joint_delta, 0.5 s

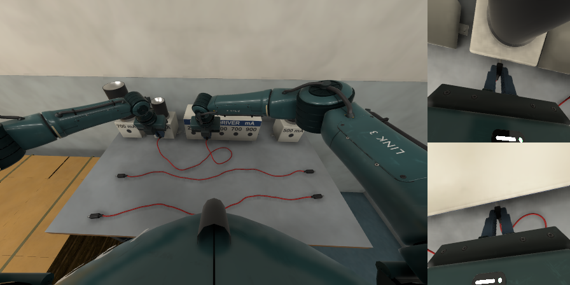R joints 91 1 -110 65 -100 65 -108, 578 31 55, 34 -1 -94, -3 -100 0, 12. L joints 80 44 -92 86 70 -67 44, 586 245 56, 34 -1 -94, -4 -100 0, 12. Torso joints 385. Base. Head 0 46. Camera 109 0 495, 70 0 -72, 0 -100 0

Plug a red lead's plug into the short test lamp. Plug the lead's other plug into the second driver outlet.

R490485506444509495459489 L498475506449510506471489 B500500500
